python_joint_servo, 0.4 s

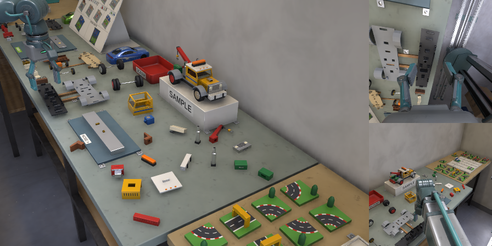R joints 30 92 47 8 -1 -93 43, 490 -262 89, -1 -1 -100, -96 -28 2, 64. Torso joints 609. Base. Camera 386 -1425 620, 39 76 -53, 89 -45 1
arm.servo_j([0.532, 1.605, 0.047, 0.008, -0.012, -1.615, 0.754])
arm.gripper.move(0.064)
torso.move(0.609)
base.move(0.000, 0.000, 0.000)

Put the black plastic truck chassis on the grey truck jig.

arm.servo_j([0.444, 1.532, 0.038, 0.002, -0.001, -1.542, 1.061])
